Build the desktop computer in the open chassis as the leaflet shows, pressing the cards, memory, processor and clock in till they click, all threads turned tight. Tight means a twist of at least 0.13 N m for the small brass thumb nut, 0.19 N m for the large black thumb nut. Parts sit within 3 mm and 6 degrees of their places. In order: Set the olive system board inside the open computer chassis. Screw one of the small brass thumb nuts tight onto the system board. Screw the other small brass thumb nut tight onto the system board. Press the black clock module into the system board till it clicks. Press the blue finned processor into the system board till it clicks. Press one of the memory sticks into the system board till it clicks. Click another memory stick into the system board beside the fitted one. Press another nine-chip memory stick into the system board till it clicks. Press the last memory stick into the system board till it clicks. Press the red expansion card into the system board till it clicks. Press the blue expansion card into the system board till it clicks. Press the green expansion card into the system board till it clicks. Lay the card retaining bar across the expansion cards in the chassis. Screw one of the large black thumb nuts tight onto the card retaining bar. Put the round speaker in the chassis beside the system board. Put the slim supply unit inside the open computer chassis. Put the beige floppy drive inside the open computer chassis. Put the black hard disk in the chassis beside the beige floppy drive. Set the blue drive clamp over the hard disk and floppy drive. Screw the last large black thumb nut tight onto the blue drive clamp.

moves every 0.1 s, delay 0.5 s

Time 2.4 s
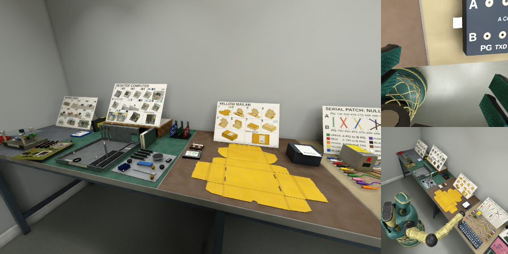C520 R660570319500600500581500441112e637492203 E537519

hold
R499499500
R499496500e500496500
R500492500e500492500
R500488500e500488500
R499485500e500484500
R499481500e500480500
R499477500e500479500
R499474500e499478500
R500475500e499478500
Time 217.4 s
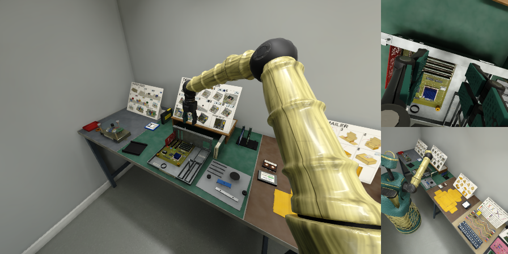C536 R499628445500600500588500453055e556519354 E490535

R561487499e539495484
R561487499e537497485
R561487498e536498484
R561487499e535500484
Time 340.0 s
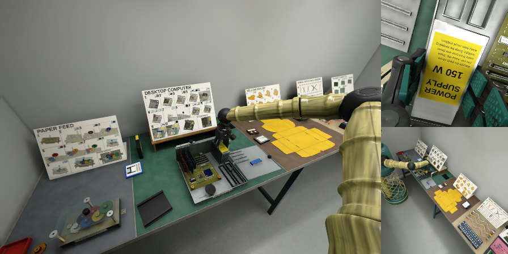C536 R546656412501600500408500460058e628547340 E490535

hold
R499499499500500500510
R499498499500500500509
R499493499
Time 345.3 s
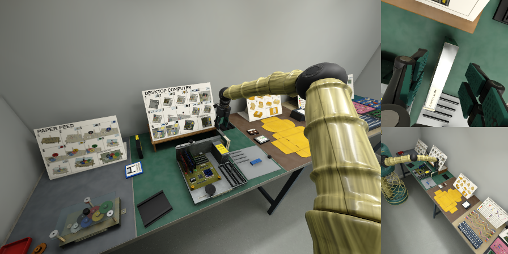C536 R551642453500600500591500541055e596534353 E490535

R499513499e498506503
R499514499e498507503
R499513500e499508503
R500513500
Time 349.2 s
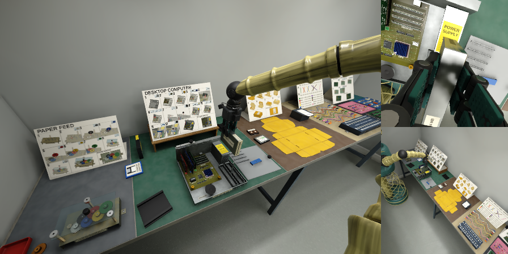C536 R549616398500600502592499539025e621502319 E490535

R500536499e494514519
R500534499e493512518
R499532499e492511518
R499530500e492511516
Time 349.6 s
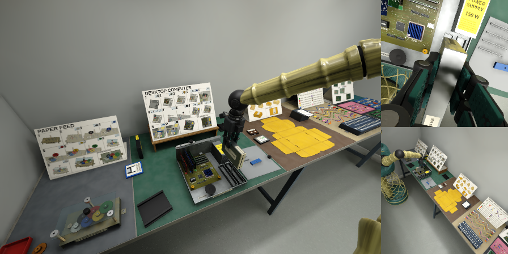C536 R548620382500600501592499539025e625499313 E490535

R499521500e494509512
R500512499
R500504499
hold
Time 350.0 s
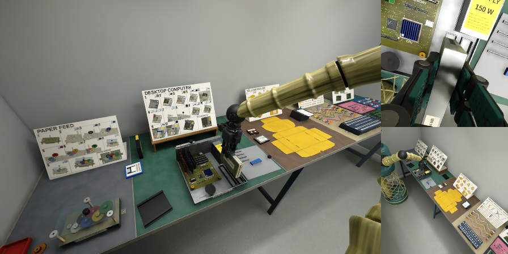C536 R548636381500600500592500540025e622504321 E490535

hold
R500498501500501500500
R502498501501501500500
R503500501501501500500
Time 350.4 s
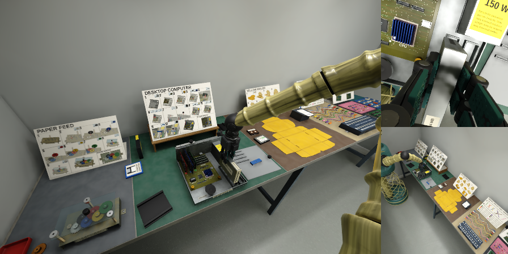C536 R548647381500600500592500540025e619508326 E490535

R502501501502501500500
R500503500502500501500
R500504499502500501500
R500505499501500500500
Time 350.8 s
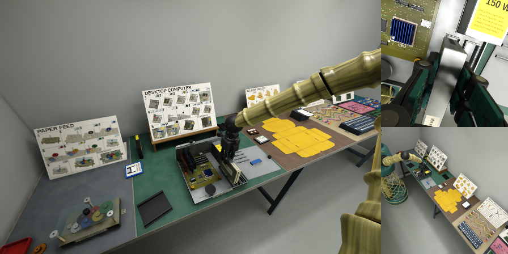C536 R548647381500600501592500540025e619508326 E490535

R500505499
R500504498
R500502497499500500500
R499502499497500499500
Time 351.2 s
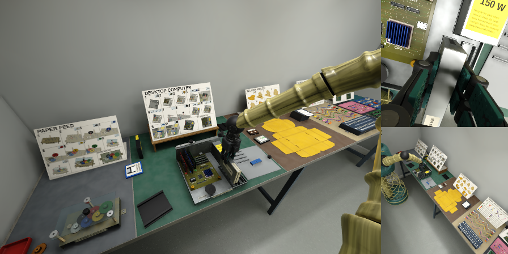C536 R549648381499600504592500539025e619508326 E490535

R498504501496500498500
R498508502496500499500e497509509
R499509501e499509507
R499508500499500500500e499507506
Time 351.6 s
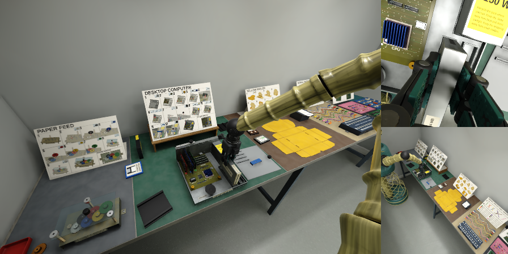C536 R549651381499600505592499539025e618508327 E490535

R499506499
R499503499
R499500500
hold
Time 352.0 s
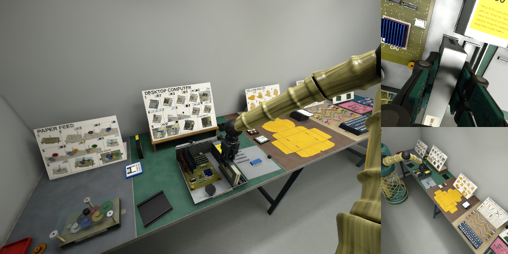C536 R549654381501600500592499539025e617510330 E490535

hold
R499500500500500500510
R499498500500500500508
R500493499
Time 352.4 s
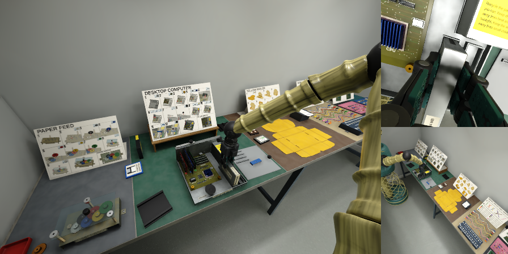C536 R549657381501600500592499539025e616512332 E490535

R500487499
R500479499
R500473500e510491485
R500476500
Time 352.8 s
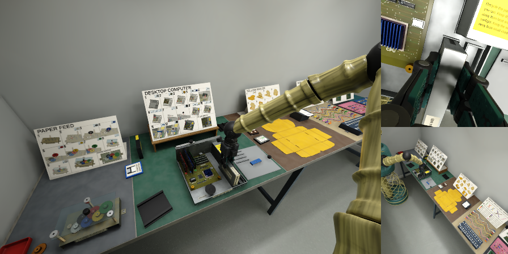C536 R549657382501600500592499539030e615512332 E490535

R499484499
R499493500
hold
hold
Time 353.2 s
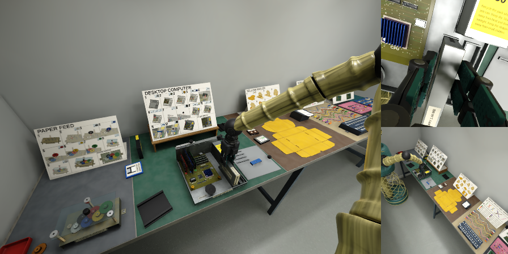C536 R549652382500600500592500539033e617510329 E490535

hold
hold
hold
R499495500
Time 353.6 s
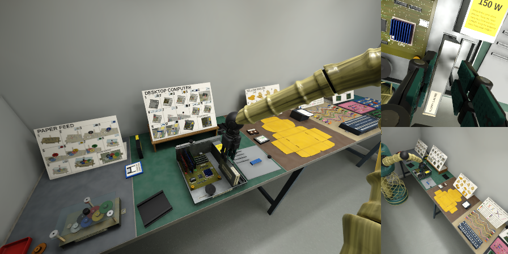C536 R549644382501600500592500539033e619507325 E490535

R497489500500500500522
R489484500
R479482501e492493501
R465484503500501500500
R453486505
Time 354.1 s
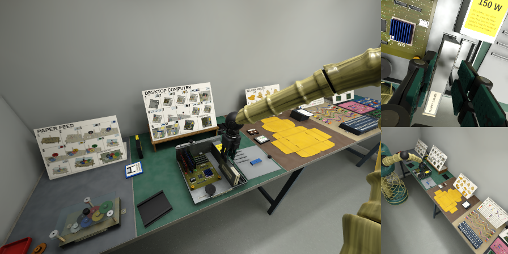C536 R549644382501600500592500539033e619507325 E490535

R444487506e459491519
R441486506e459493518
R444487505e459494516
R448488504500501501500e462495513
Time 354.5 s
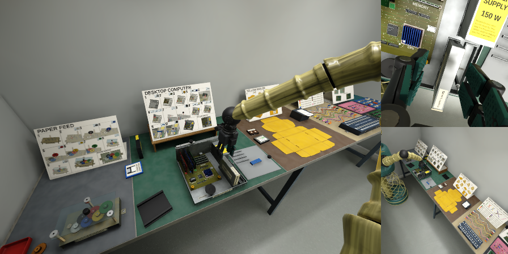C536 R543637382500600500592500539055e617504324 E490535

R456490504e469497511
R466492503e476498508
R478494502e485499505
R487497501
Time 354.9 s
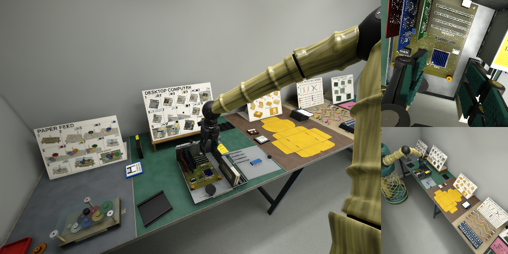C536 R519631384501600500592499538055e600500331 E490535

R494498501
hold
hold
hold
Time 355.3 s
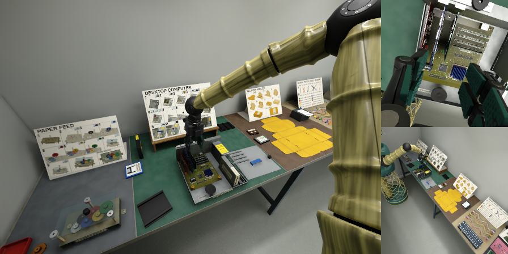C536 R501628386501600500593500537055e586498336 E490535

hold
hold
R501501500
hold
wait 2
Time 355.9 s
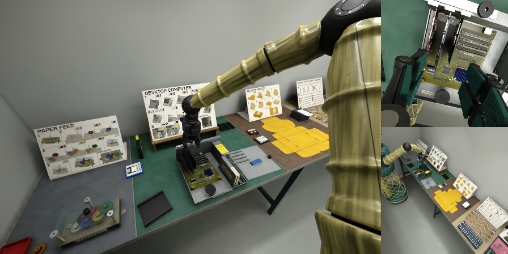C536 R499627386500600500593500537055e583498337 E490535

B503500503
B510500510
B515500515
B513500512
hold
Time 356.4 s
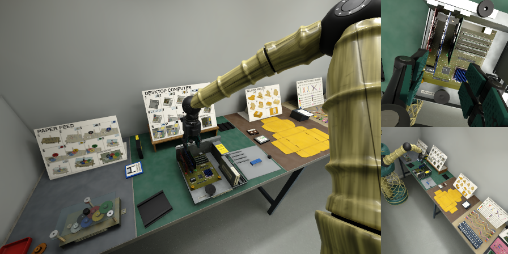C536 R499627386500600500593500537055e583498337 E490535

hold
hold
hold
hold
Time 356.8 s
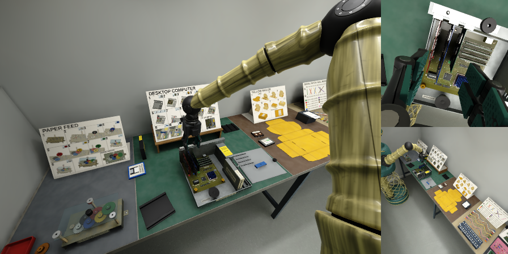C536 R499627386500600500593500538055e584498335 E490535

hold
hold
hold
hold
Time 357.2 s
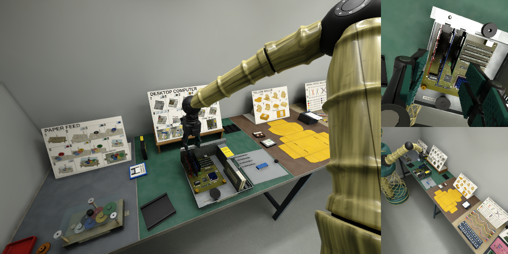C536 R499627386500600500593500538055e583498338 E490535

hold
R495500502
R488500503
R477501507
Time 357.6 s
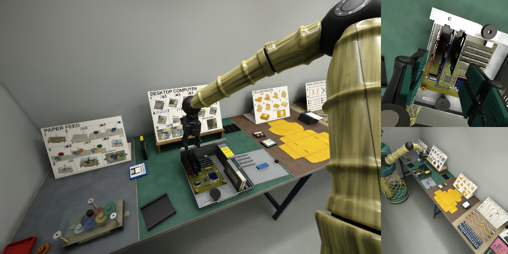C536 R499627386500600500593500537055e583498337 E490535

R466502512
R455503518e463512517
R446504520e456516519
R440504522e451518518
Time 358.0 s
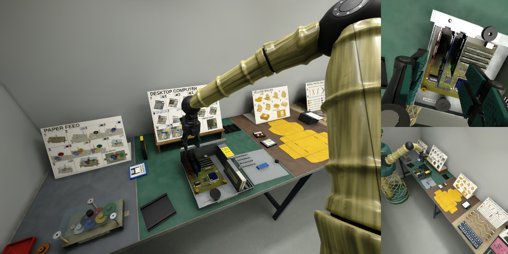C536 R498627387500600500593500537055e582499337 E490535

R438504523e448520517
R437504523501501501500e447522515
R437504523e447524512
R437504523e447528511
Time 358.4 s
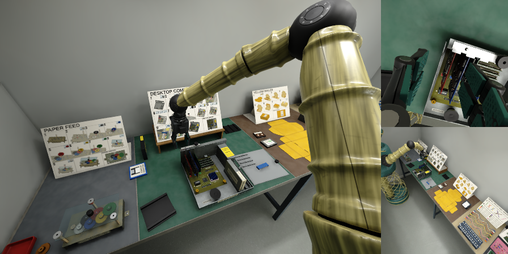C536 R482628392500600500593500537055e570501342 E490535

R438505523e446531509
R439511523e445535507
R442518523501501500500e445542506
R450523526
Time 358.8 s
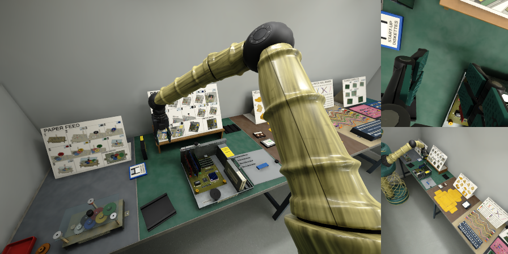C536 R455630402500600499593500537055e547510349 E490535

R461524530
R478515534
R492505536
R499499529
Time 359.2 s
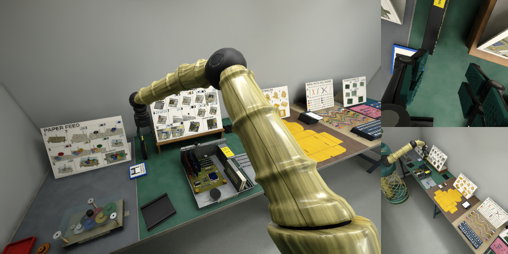C536 R428634412500600499593500536055e524524353 E490535

R500500518
R500500508
hold
hold
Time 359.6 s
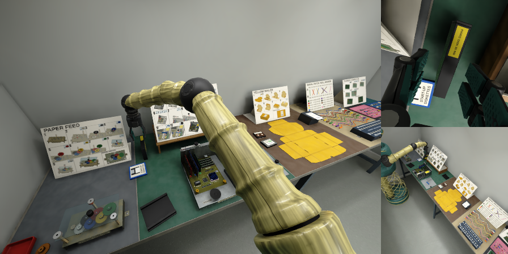C536 R414642424501600499593500536055e504545354 E490535

R501499501
hold
R500500500500500500485
R500504499
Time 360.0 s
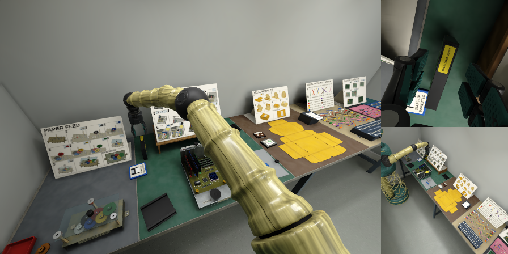C536 R413642431500600500593500536055e500552354 E490535

R501508499
R501514500
R501517500
R500517500e501511502
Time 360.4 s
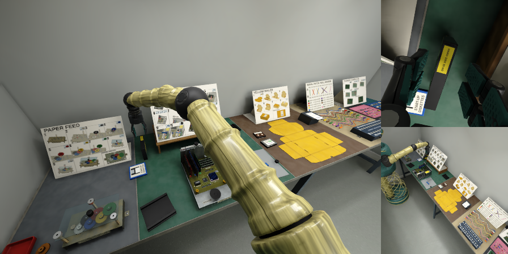C536 R413642431500600500593500536055e500552354 E490535

R500514500e502511503
R500513500e500510502
R500514499
R500514499
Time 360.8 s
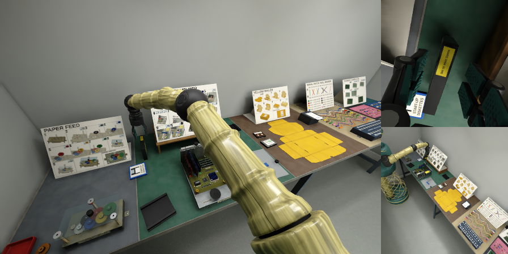C536 R413646431500600500593500536051e499554354 E490535

R500513500
R500511500
R500509500
R500505500
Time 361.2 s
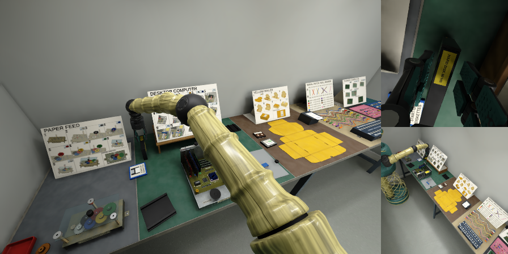C536 R413653431500600500593500536040e499559355 E490535

hold
hold
R500499500500499500460
hold
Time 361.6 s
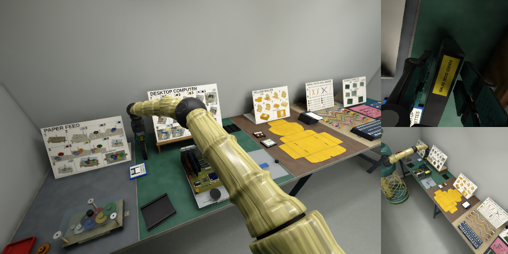C536 R413659431500600500593500536040e499562355 E490535

hold
hold
hold
hold
R500495500
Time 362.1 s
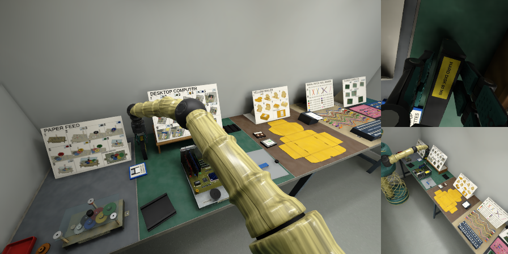C536 R413659431500600500593500536038e498563356 E490535

R500488500
R500475500
R501464497
R504456487
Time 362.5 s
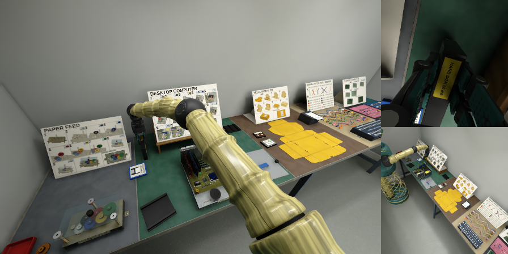C536 R413659431500600500593500537025e498563355 E490535

R509457476e524453498
R514466463e531451498
R518476454499500500500
R518481450
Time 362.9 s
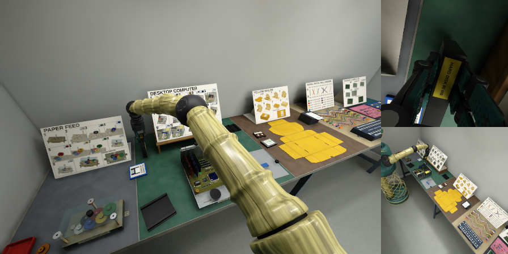C536 R413653431500600500593500537025e499559355 E490535

R518481449
R518481449e525460488
R519481450e524463487
R521481451498499500500e524465486
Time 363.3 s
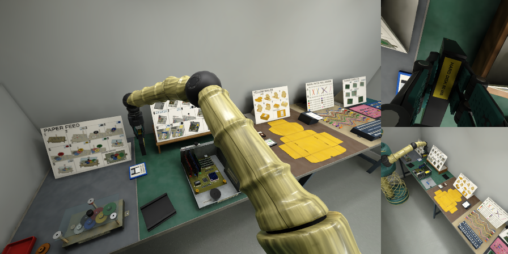C536 R418638419500600501593500537025e508540354 E490535

R523481453498495499500e526468486
R531481463499483499500e536477492
R540482476499471499500
R546484487498464500500
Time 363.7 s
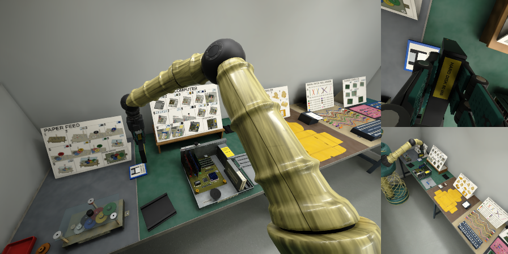C536 R426630398499600502593500537025e521519349 E490535

R549486492498462500500e560503506
R553487493499461499500e564506504
R557488493499461499500e567508500
R562489492499460499500e571510496
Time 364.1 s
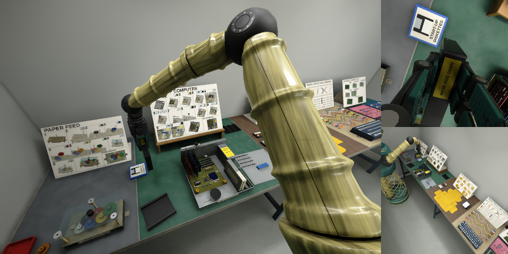C536 R438623380500600502585499553025e534505344 E490535

R566491492499460499500e573513492
R567494492499461499500e573516489
R566495492499461499500e572518485
R566496492500461499500e570521481
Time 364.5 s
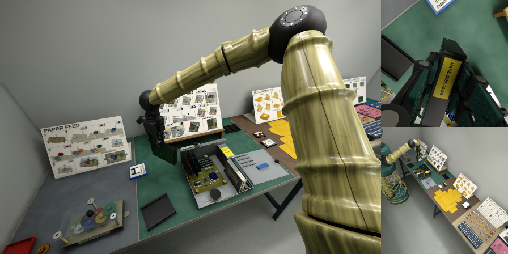C536 R460617377499600501543499590025e559504345 E490535

R567498492500461499500e569523476
R567499492499461499500e566526473
R567499492499460498500e564528469
R567499492500460498500e562530465
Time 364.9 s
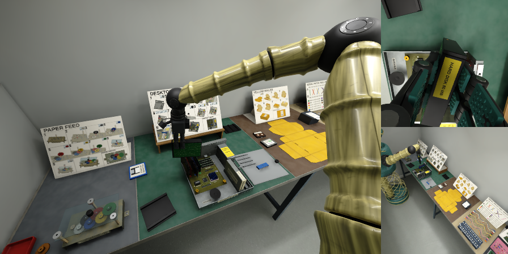C536 R488614374499600500484500599025e591509342 E490535

R567499491500460499500e560532460
R567499491500461499500e555535458
R566500492500461499500e551538456
R565500492500461499500e547541454
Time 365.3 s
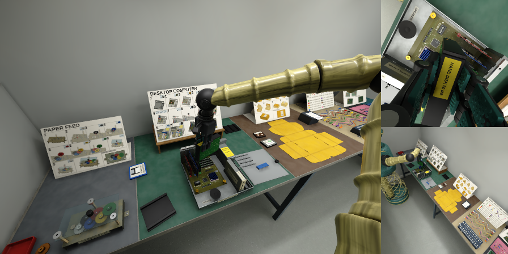C536 R517614371499600500432499573025e622519332 E490535

R562501492500463499500
R552508493501469499500
R539518495501476499500
R522528498500486498500
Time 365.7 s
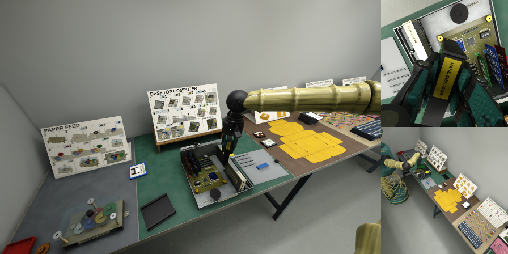C536 R546614368499600500403499522025e648534316 E490535

R509535500500494499500
R502538500
R500537499
R500535499
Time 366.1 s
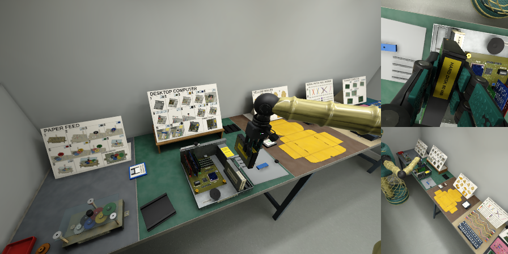C536 R570617365499600500404499472025e666551297 E490535

R500532500e498508505
R500524500e498507504
R500514500e500506502
R499504499501500500500
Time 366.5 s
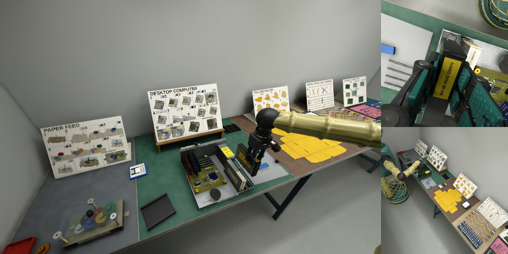C536 R575633365500600499407500464025e670558293 E490535

R499500499
hold
hold
hold
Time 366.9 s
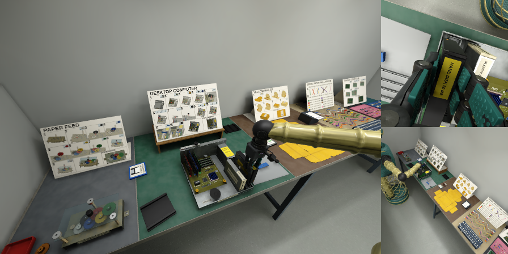C536 R575646364500600499407500464025e669560296 E490535

hold
R498497499
hold
hold
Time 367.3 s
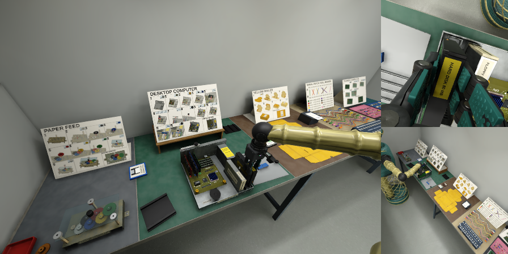C536 R575648365500600499407500464025e669561296 E490535

hold
R497498498501500501500
R494499497
R494500497499500500500
R495501498
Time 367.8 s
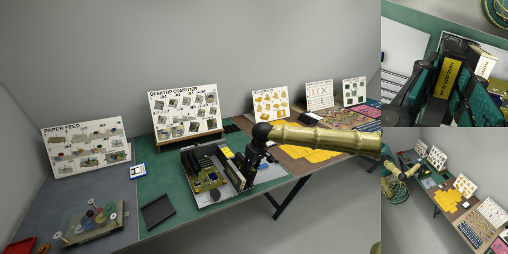C536 R575647365500600499407500464025e669561296 E490535

R496503499498500499500
R498503499
R499504500499500500500
R499504500
R498503501
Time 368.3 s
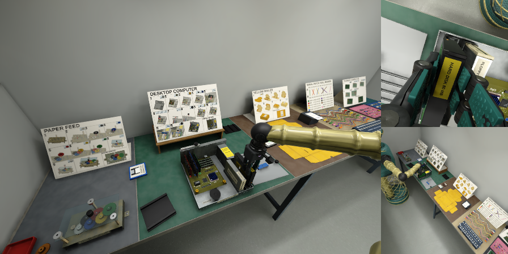C536 R573648364500600498407499464025e668561298 E490535

R498502502502500500500
R499502500503500501500
R500504498505500502500
R500506498
